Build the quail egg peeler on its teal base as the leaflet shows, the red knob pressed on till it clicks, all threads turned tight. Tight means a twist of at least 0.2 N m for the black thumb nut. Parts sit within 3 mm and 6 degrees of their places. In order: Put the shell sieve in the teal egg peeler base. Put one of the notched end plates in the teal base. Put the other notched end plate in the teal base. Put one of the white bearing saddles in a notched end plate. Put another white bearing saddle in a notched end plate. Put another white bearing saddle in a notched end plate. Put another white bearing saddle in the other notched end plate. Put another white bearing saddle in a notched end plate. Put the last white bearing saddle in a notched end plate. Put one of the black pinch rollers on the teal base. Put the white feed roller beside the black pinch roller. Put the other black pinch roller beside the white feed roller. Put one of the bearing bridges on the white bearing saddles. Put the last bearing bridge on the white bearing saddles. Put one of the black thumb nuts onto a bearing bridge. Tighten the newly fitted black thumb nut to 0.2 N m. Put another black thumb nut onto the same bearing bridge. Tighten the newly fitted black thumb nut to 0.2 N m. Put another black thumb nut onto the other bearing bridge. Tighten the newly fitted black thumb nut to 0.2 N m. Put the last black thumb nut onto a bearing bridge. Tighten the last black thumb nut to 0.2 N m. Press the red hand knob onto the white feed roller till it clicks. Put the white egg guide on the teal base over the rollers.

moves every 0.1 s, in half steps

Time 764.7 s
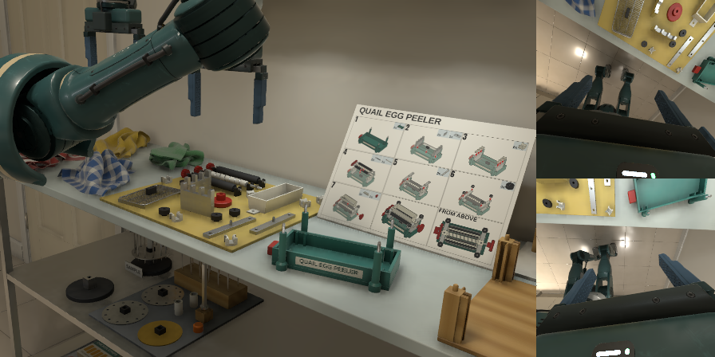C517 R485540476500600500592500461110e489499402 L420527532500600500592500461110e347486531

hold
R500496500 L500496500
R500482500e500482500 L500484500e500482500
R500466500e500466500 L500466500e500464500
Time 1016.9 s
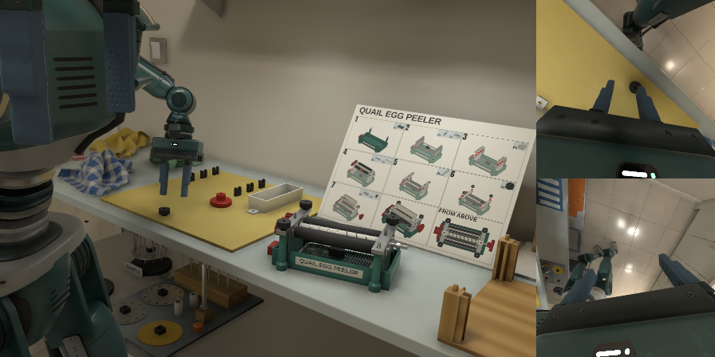C517 R472517340500600500485500401110e402476317 L447597539496595470401500516039e388505563

L459518502497494503500e498460494
L482512503e507476502
hold
hold
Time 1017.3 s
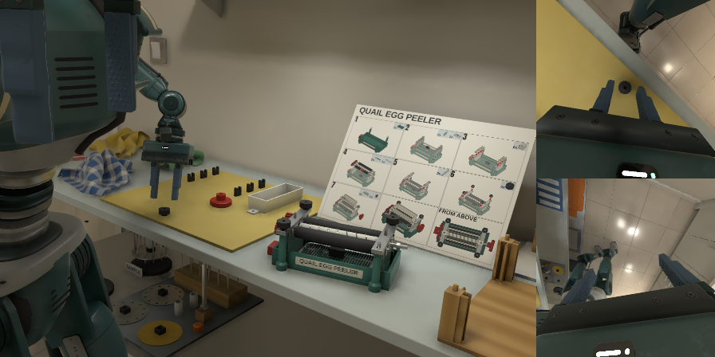C517 R473517340500600500485500401110e402476317 L444599540495595469401500515039e388499562

hold
hold
L499518504e518496511
L498534507e536496520
L497534505e533500519
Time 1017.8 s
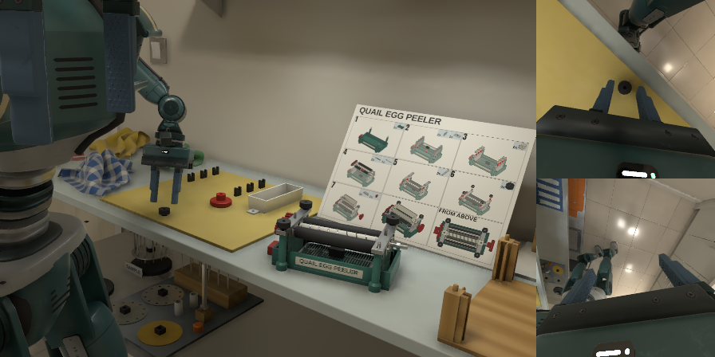C517 R472517340500600500485500401110e402476317 L443603540495595469401500515039e392499564

L499526503502502499500e521506512
hold
L500504500
L500500500
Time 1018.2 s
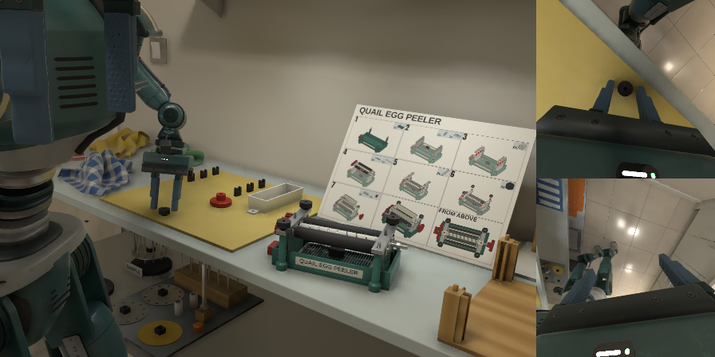C517 R473517340500600500485500401110e402476317 L443606541495595470401500515039e395499566

hold
hold
L500500500500500500461
hold
hold
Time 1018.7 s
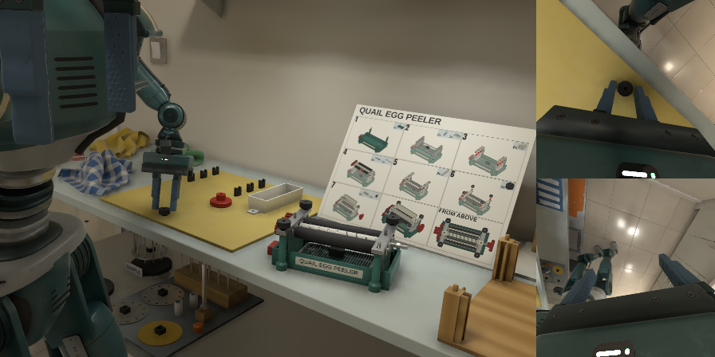C517 R473517340500600500485500401110e402476317 L443606541495595470401500515028e395499566

hold
hold
hold
L512480498500490500500
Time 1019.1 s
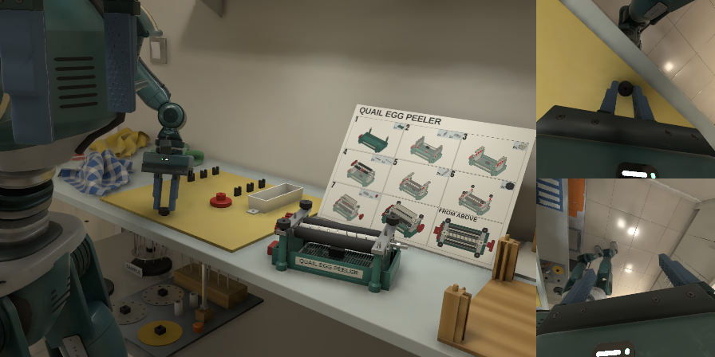C517 R473517340500600500485500401110e402476317 L444606541495595470401500515026e395499566

L533462498500478500500
L566460496500460500500
L597468495498440501500e519522515
L613470494497430499500e531530520
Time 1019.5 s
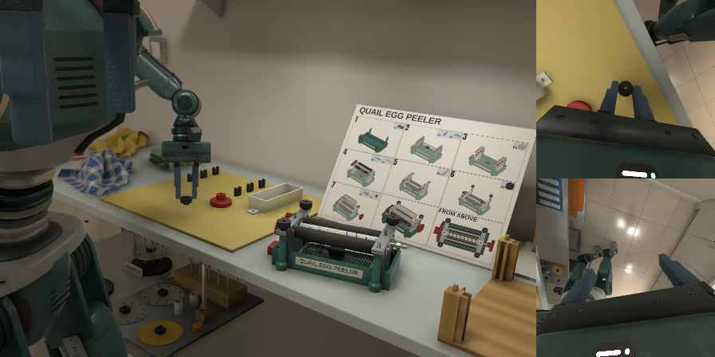C517 R473517340500600500485500401110e402476317 L460597540506595470402499479026e396500567

L614468496499428498500e540526521
L611468495500428500500e551522524
L613470492500426500500e560524525
L612470489499424498500e570524522
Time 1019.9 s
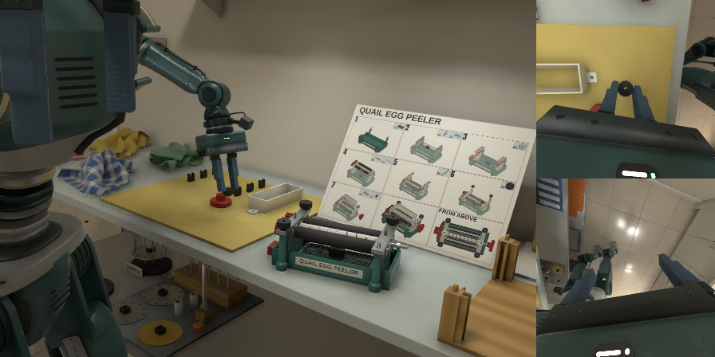C517 R473517340500600500485500401110e402476317 L484591539520595478427499432026e407506572

L610470483499424498500e580522521
L606472478499422498500e589524518
L601474473500420500500e603522514
L594474467500420500500e612518505
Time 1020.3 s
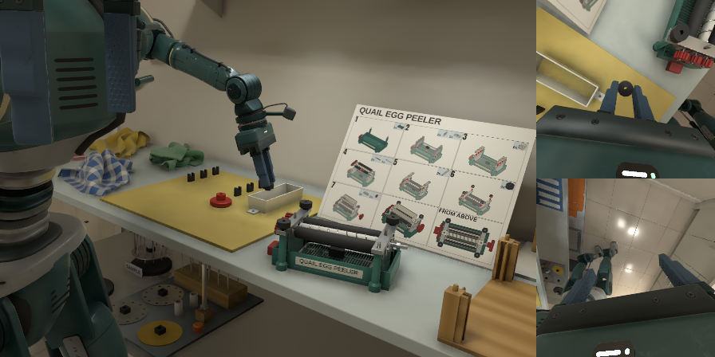C517 R473517340500600500485500401110e402476317 L506585534529595493476500403026e426511576

L592476459499420498500
L584480453499420498500
L578480447499420498500
L572482440499422498500e635500456
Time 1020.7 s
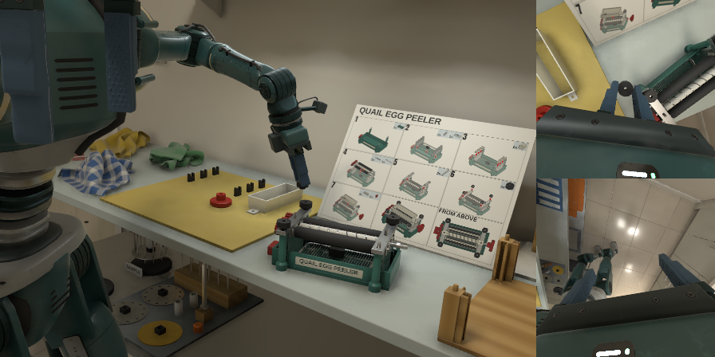C517 R473517340500600500485500401110e402476317 L524580523529595510534500406026e454513572

L568484435498420501500
L564484428500420500500
L555488420500422500500
L551490413499422498500
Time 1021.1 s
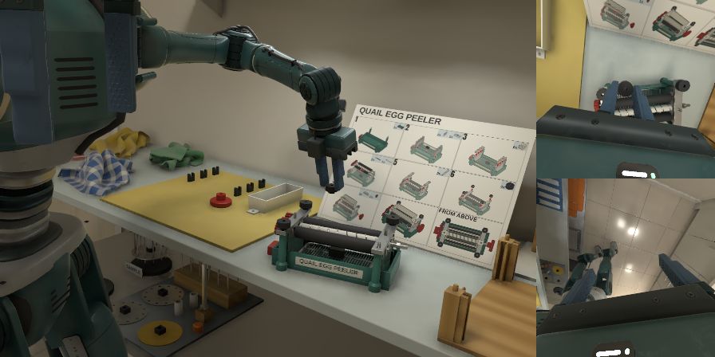C517 R473517340500600500485500401110e402476317 L538577507517595525581501441026e482513557

L547492408499422498500
L541494403499424498500e583504389
L536494399499426498500e568504387
L533494396499426498500e556506382
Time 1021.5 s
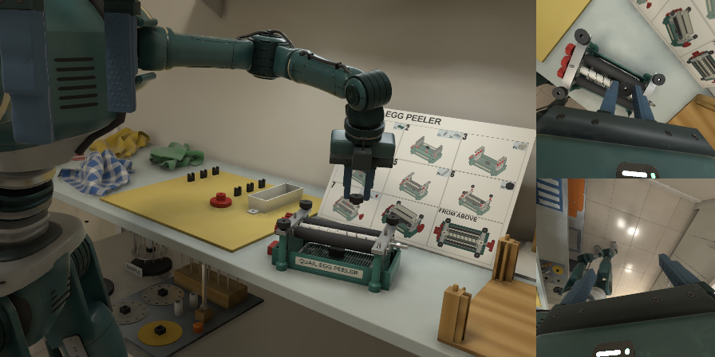C517 R473517340500600500485500401110e402476317 L547575486501595531600500494026e501515533

L532496394497426499500e546510377
L532500400500430500500e530512380
L527502412500440500500e518510390
L516512443499460498500
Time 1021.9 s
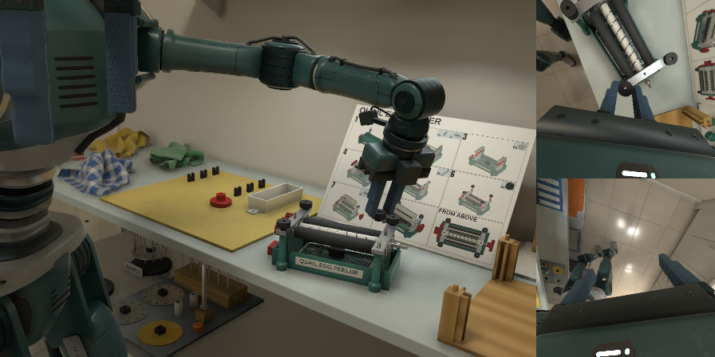C517 R473517340500600500485500401110e402475317 L553576466486595528591501542026e508517506

L509520476499482498500
L505516496
hold
hold
hold
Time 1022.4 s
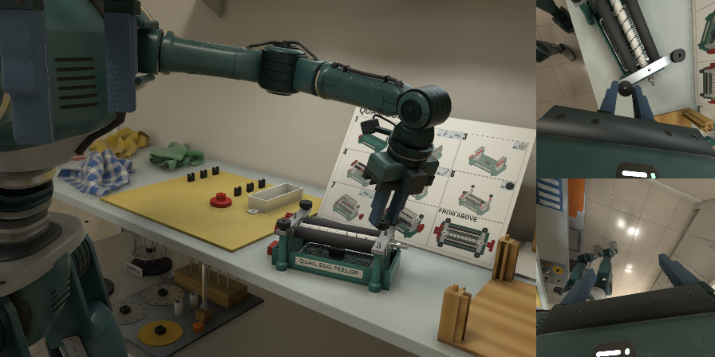C517 R473517340500600500485500401110e402476317 L553578464486595527589500545026e508519502

hold
hold
hold
L500522500
L498540501
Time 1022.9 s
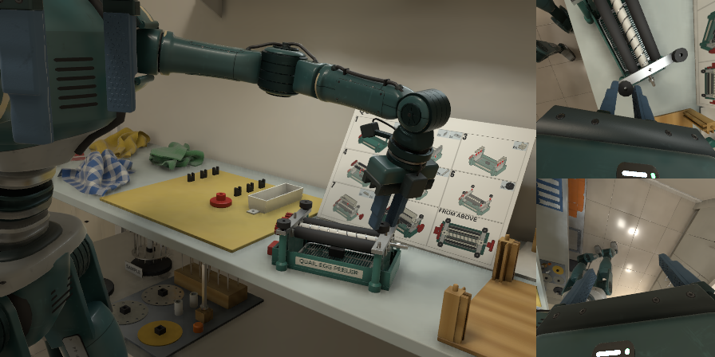C517 R472517340500600500485500401110e402476317 L553581465486595527589500546026e508520502

L498536501
L500522500499500498500
L500516500
L500514500
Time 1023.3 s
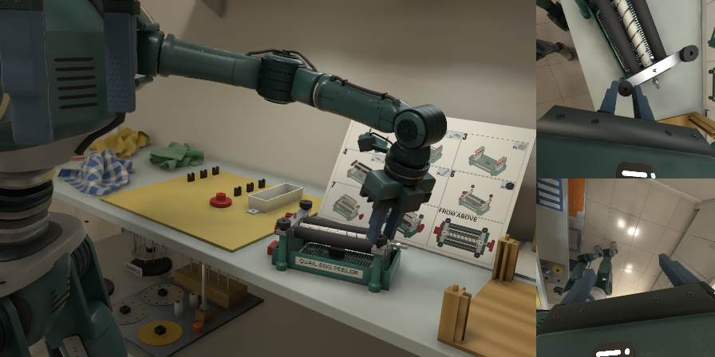C517 R472517340500600500485500401110e402476317 L553586465486595527589500546026e508523502

L500508500
hold
hold
L500508500500500500512
hold
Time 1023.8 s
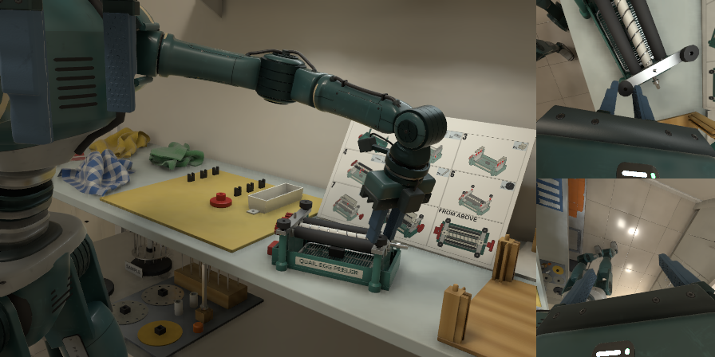C517 R472517340500600500485500401110e402476317 L553586465486595527589500546026e508523501

hold
hold
L500498500493500498500
L502500499482500491500
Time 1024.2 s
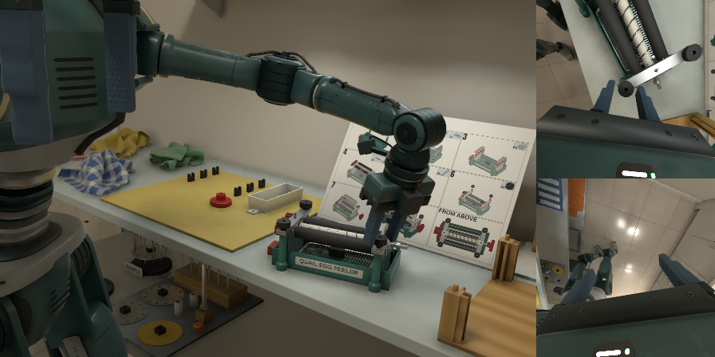C517 R472517340500600500485500401110e402476317 L553587465487596526589500545038e508523502

L502502499473500487500
L502502499468500485500
L501502497471500486500e487502565
L499502498480500489500
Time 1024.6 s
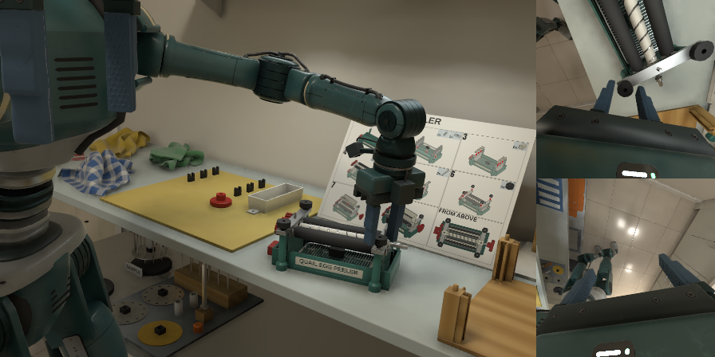C517 R473517340500600500485500401110e402476317 L554588464497600505589500545038e505525517

L499498498489500493500
L500500500495500497500
hold
L500500500
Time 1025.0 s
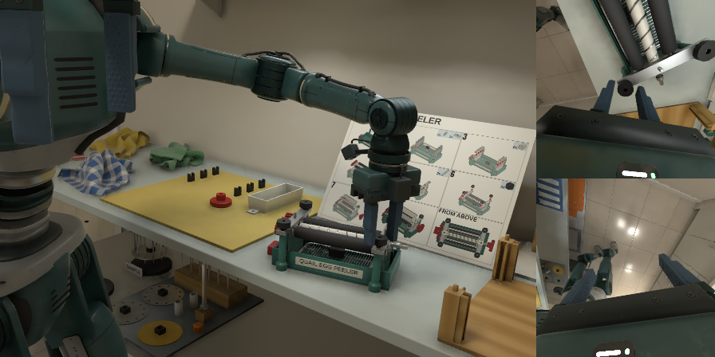C517 R473517340500600500485500401110e402476317 L554587464500600500589500545038e504525520

hold
L499500498500524500462
L500500500500570500500
L500500500500602500500
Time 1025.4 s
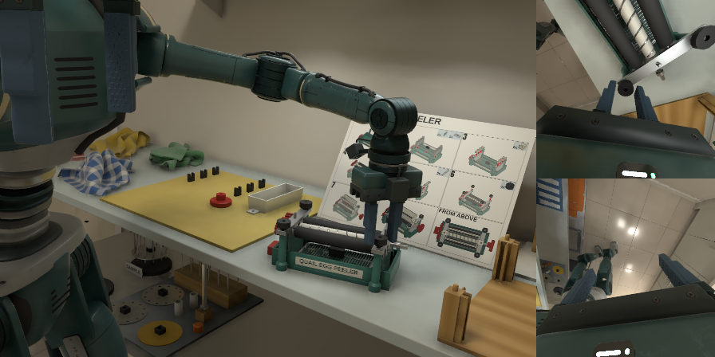C517 R473517340500600500485500401110e402476317 L553587464500600500597500523029e504525520

L500500500500610500500e502494499
L503500501502610499500
L503500501502610499500
L503500501502612499500e500494500
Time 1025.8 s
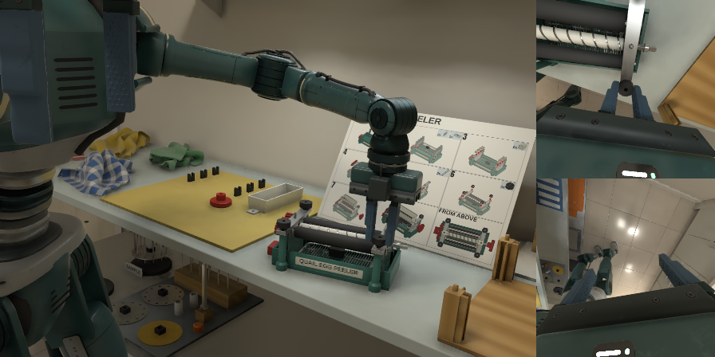C517 R472517340500600500485500401110e402476317 L553587464500600500583500444024e504524520

L504500501500612500500
L504500501500612500500
L504500501501612497500e502492499
L506500498499612498500
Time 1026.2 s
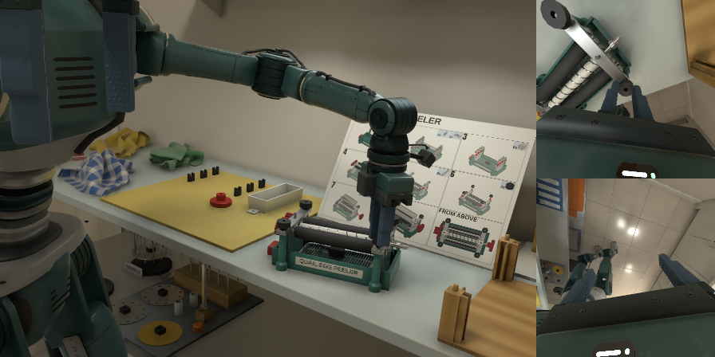C517 R472517340500600500485500401110e402476317 L553588464499600500514500401024e505523520

L506500498499612498500
L506500498499612498500
L505500496499612498500e503490497
L505500496499612498500
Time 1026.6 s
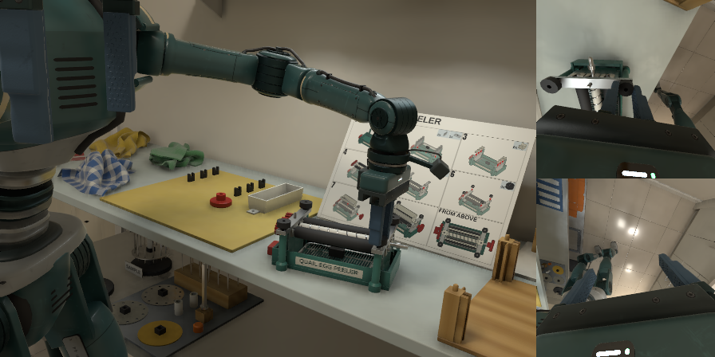C517 R472517340500600500485500401110e402476317 L553588465499600500436500423024e505522520

L505500496499612498500
L505500494499612498500
L505500494499612498500
L503500495499612498500e500494500
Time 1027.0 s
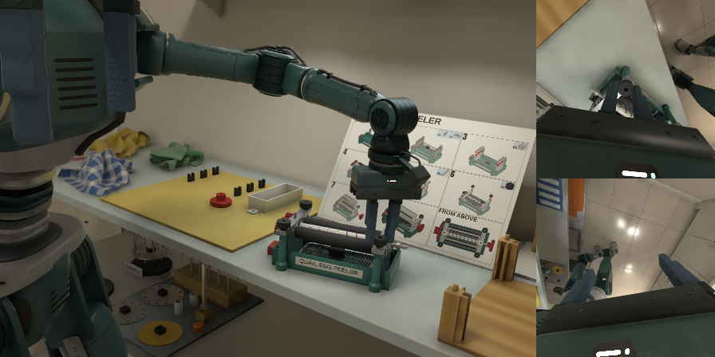C517 R472517340500600500485500401110e402476317 L553588465499600501400499496024e505522520

L503500495499614498500
L503500495499612498500
L500500494498612501500
L500500494498612501500e500494500
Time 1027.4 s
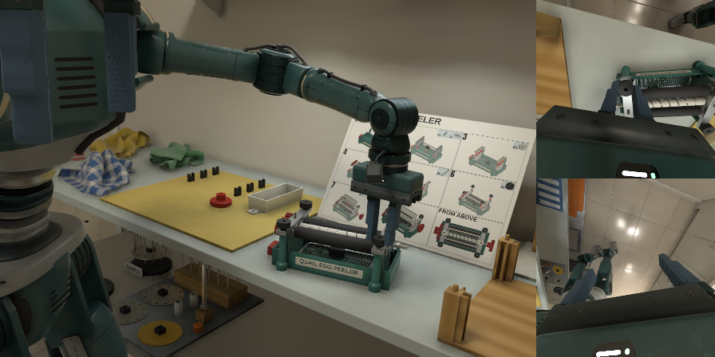C517 R473517340500600500485500401110e402476317 L554588465500600501430499572024e505521520

L501500496500612500500
L499500496500612500500
L499500496498614501500
L499500496500612500500e500494500
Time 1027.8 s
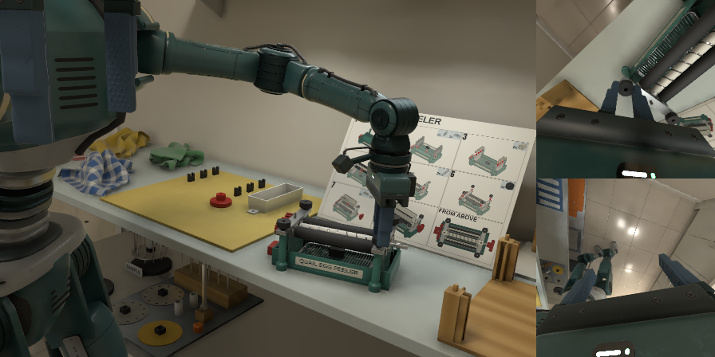C517 R473517340500600500485500401110e402476317 L554588464500600500507500600024e505521520

L499500498500612500500
L499500498500588500500
L499500498500544500500
hold
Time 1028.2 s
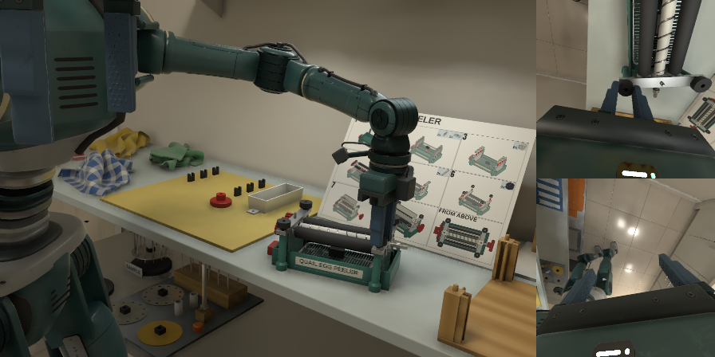C517 R473517340500600500485500401110e402476317 L554588464500600500562500578024e505520520

hold
L500498500500454500511
L500498500500408500500e500498500
L500500500500390500500
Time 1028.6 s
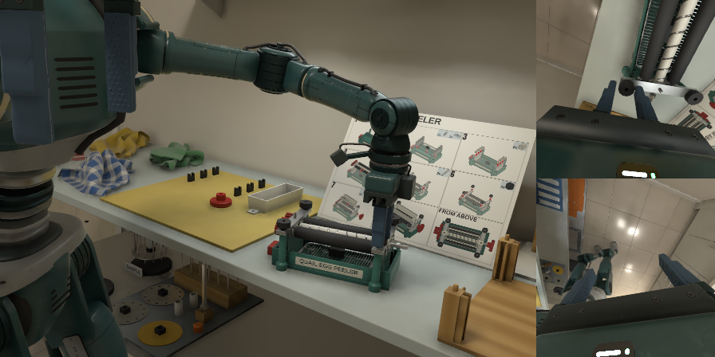C517 R473517340500600500485500401110e402476317 L554587464500600500534500594035e505520520

L500500500500390500500
L500502500500390500500e500498500
L501500502500388500500
L500498500500390500500
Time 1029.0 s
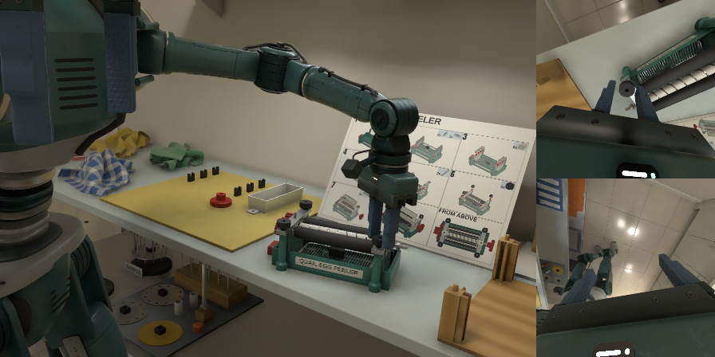C517 R473517340500600500485500401110e402476317 L554587464500600500454500589035e505520520

L498500501498390501500
L500502500500390500500e497502503
L501500502500390500500
L500500500500390500500
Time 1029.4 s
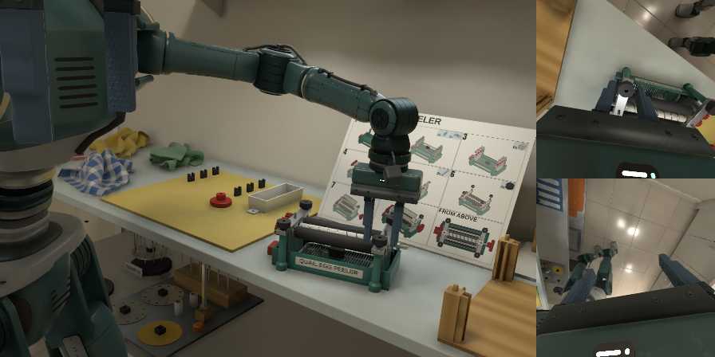C517 R473517340500600500485500401110e402476317 L554587464500600500403500526035e505521520

L500500500500388500500e500500500
L500500500500390500500
L500500500500390500500
L500502500500390500500e498504501
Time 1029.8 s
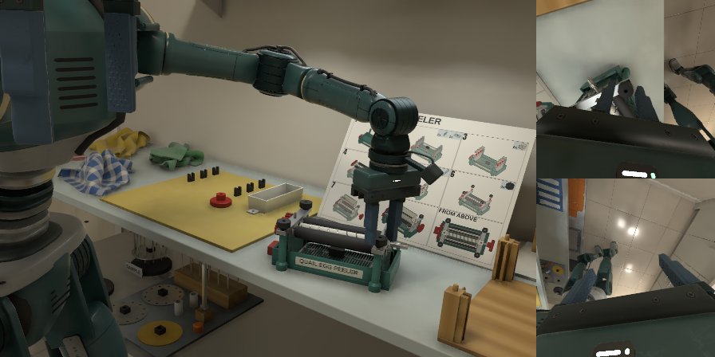C517 R473517340500600500485500401110e402476317 L554587464500600500416500446035e505522520

L500500500500390500500
L500500500498390501500e502496499
L500500500498388501500
L500498500500390500500
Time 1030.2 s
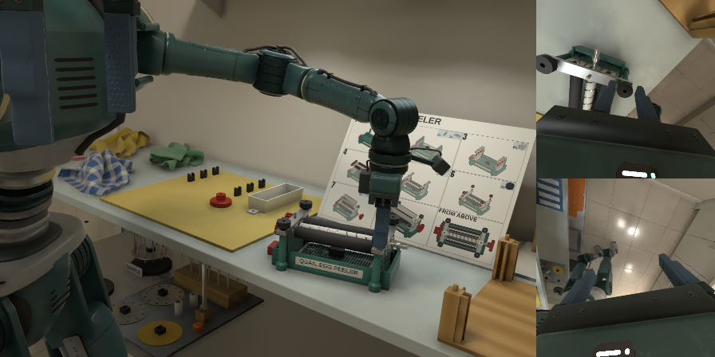C517 R473517340500600500485500401110e402476317 L554587464500600500483500402035e505522520

L498500501500390500500
L500500500500390500500
L500500500500388500500e501502497
L500500500500390500500
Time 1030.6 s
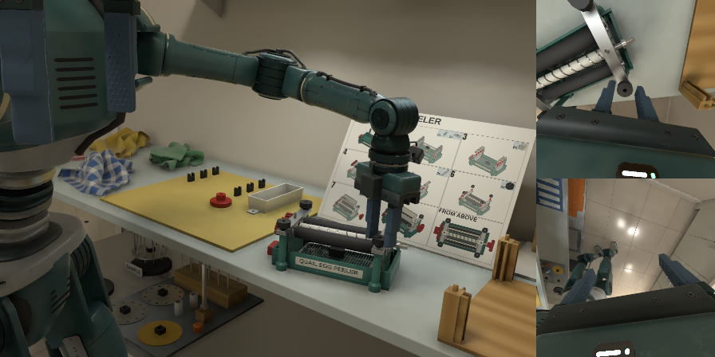C517 R473517340500600500485500401110e402476317 L553588464500600500561500421035e505523520

L500500500500390500500
L500502500500390500500e497502503
L500502500499390498500
L500500500499388498500
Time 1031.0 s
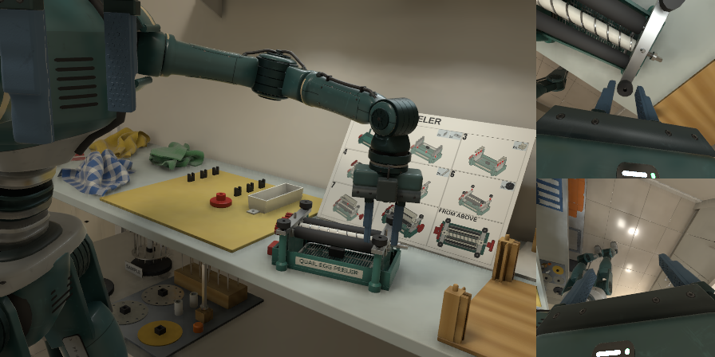C517 R473517340500600500485500401110e402476317 L554588464500600500600500491035e505524520

L500500500498398501500
L500498500498436501500e502496499
L500496500500476500500
hold
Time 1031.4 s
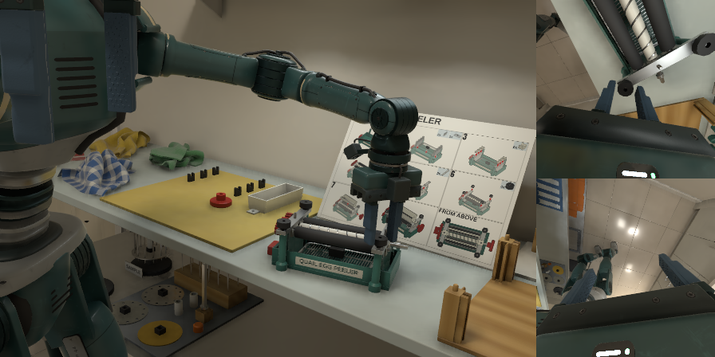C517 R473517340500600500485500401110e402476317 L554587464500600500592500540035e504524520

hold
hold
L500500500500546500465
L500500500500592500500
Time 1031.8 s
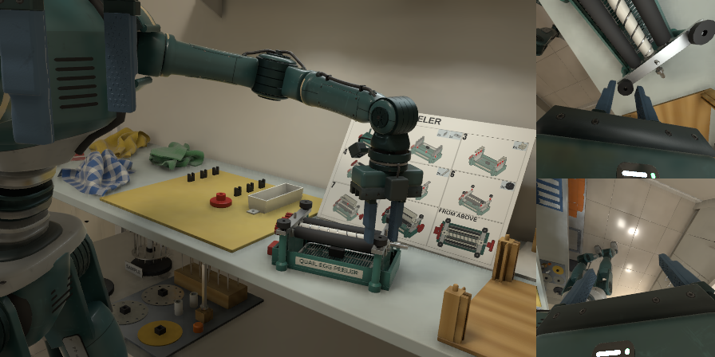C517 R473517340500600500485500401110e402476317 L553587464500600500598500517030e504524520

L500500500500610500500
L503500501502610499500
L503500501502610499500e500494500
L503500501500612500500
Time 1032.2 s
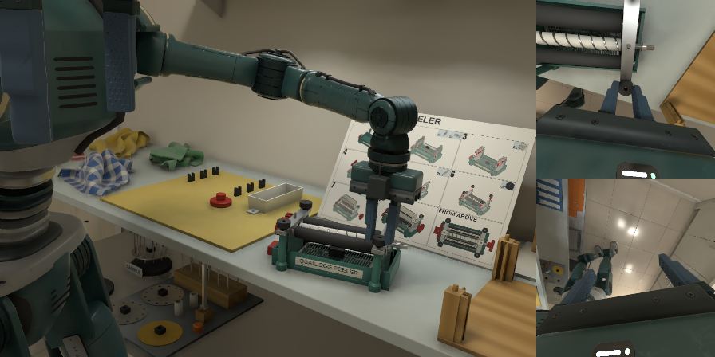C517 R472517340500600500485500401110e402476317 L553587464500600500580500440024e504524520

L504500501500612500500e502490499
L504500499499610498500
L504500499499610498500
L504500499499610498500
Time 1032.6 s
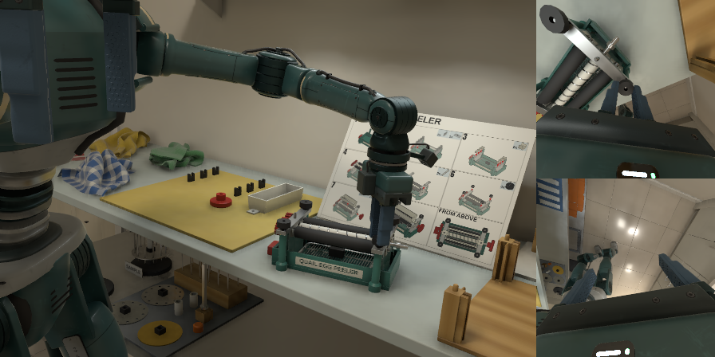C517 R472517340500600500485500401110e402476317 L553587464499600500509500400024e505523520

L504500499499610498500e503492497
L506500498499612498500
L505500496499612498500
L505500496499612498500
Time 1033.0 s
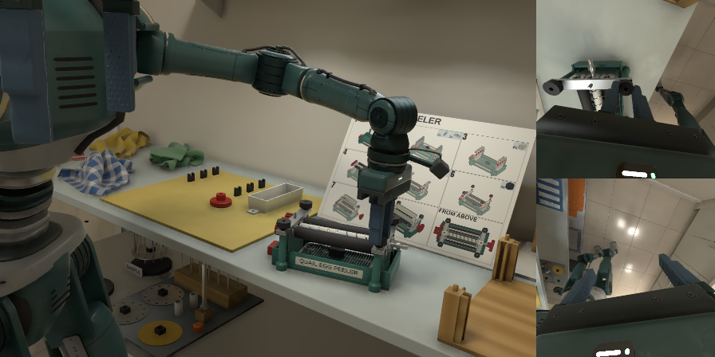C517 R472517340500600500485500401110e402476317 L553587465499600500433500426024e505522520

L505500496499610498500e500494500
L503500497499610498500
L503500495499610498500
L503500495500610500500
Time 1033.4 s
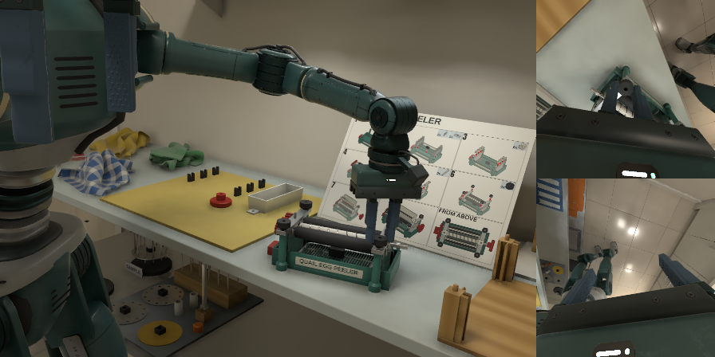C517 R472517340500600500485500401110e402476317 L553587465500600500400500499024e505522520

L503500495500612500500e503494495
L503500495499612498500
L501500496500610500500
L501500496500612500500
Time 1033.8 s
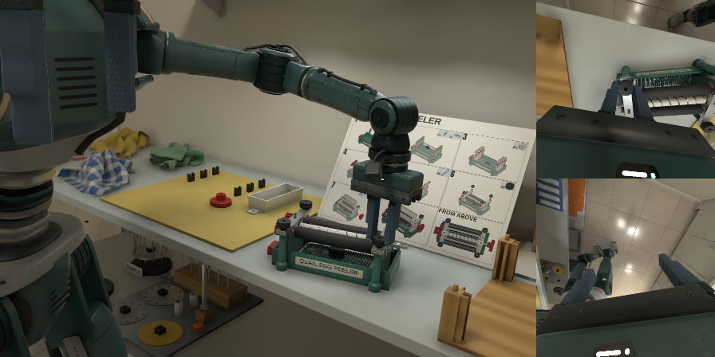C517 R473517340500600500485500401110e402476317 L554587465500600501432499573024e505521520

L501500496500610500500e501494497
L501500496500610500500
L499498496500612500500
L499498498500612500500
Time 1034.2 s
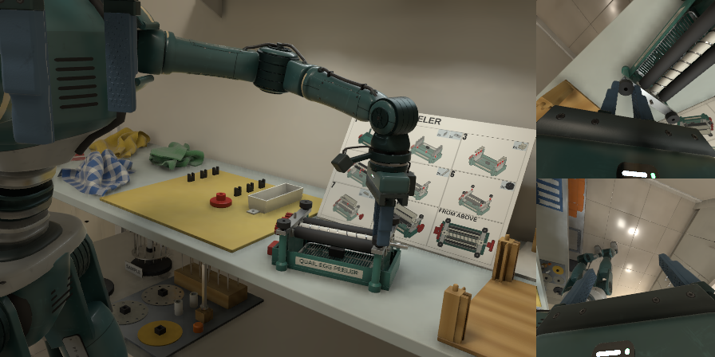C517 R473517340500600500485500401110e402476317 L554587464500600500508500600024e505521520

L499498498500612500500e503494497
L499498498500602500500
L499498498500564500500
L500498500500524500500
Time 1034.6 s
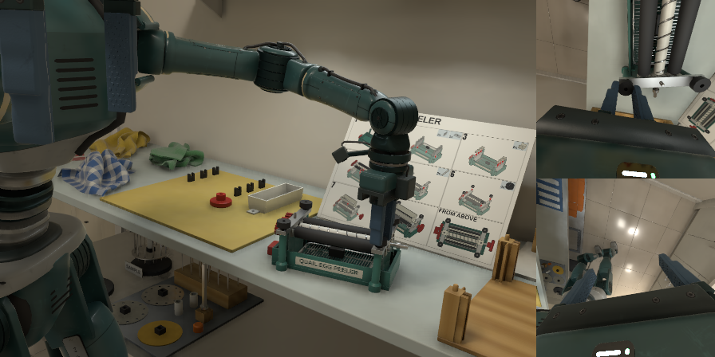C517 R473517340500600500485500401110e402476317 L554587464500600500563500578024e505520520

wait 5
L500496500
hold
hold
L500496500500454500511
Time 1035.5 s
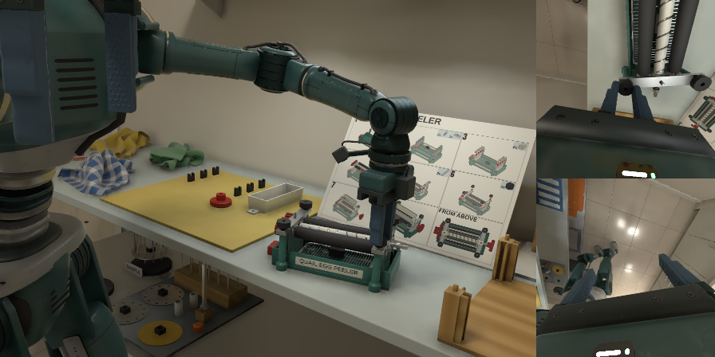C517 R473517340500600500485500401110e402476317 L554587464500600500560500580024e505520520

L500496500500408500500e500494500
L500496500500390500500
L500496500500390500500
L499496498500388500500
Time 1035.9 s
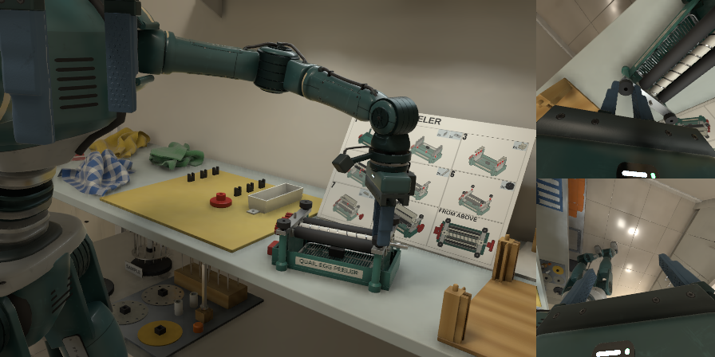C517 R473517340500600500485500401110e402476317 L554587465500600500483500599024e505520520

L499496498498388501500e499500503
L499496498498390501500
L501502502500390500500
L501504502500390500500e500502500
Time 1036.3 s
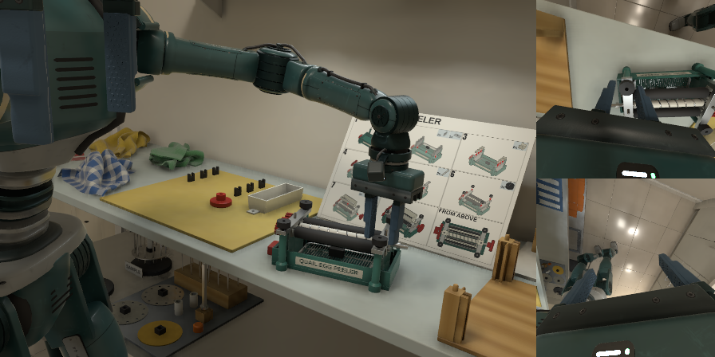C517 R473517340500600500485500401110e402476317 L554587464500600500416500554035e505521520

L500502500500390500500
L500500500500388500500
L497500499500390500500e501502497
L498500501500390500500
